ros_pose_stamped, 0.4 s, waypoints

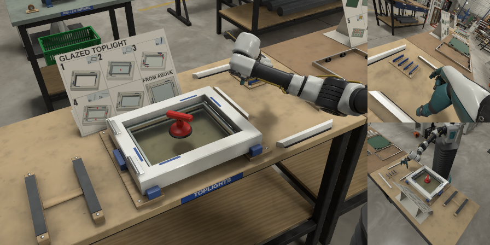R 335 -752 1001, 15 -20 -97, -75 -66 2, 58, tips 15 -3 125, 15 97 125, 6 43 75, -10 40 66, -21 39 60. Base. Camera 483 412 1697, 8 -78 -61, -100 -6 -6
pose: {position: {x: 0.3354, y: -0.7520, z: 1.0014}, orientation: {x: 0.904, y: -0.410, z: 0.110, w: 0.058}}
gripper: {position: 0.0584}
thumb: {thumb_x: 0.0151, thumb_y: -0.0035, thumb_z: 0.1247}
index: {index_x: 0.0153, index_y: 0.0967, index_z: 0.1253}
middle: {middle_x: 0.0059, middle_y: 0.0432, middle_z: 0.0746}
ring: {ring_x: -0.0097, ring_y: 0.0402, ring_z: 0.0657}
little: {little_x: -0.0215, little_y: 0.0394, little_z: 0.0595}
base: {forward: 0.0000, left: 0.0000, turn_left: 0.000}

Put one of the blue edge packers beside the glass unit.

pose: {position: {x: 0.2893, y: -0.7764, z: 0.9450}, orientation: {x: 0.861, y: -0.499, z: 0.086, w: 0.046}}
thumb: {thumb_x: 0.0152, thumb_y: -0.0036, thumb_z: 0.1247}
index: {index_x: 0.0155, index_y: 0.0969, index_z: 0.1252}
middle: {middle_x: 0.0059, middle_y: 0.0432, middle_z: 0.0747}
ring: {ring_x: -0.0098, ring_y: 0.0404, ring_z: 0.0652}
little: {little_x: -0.0211, little_y: 0.0395, little_z: 0.0593}
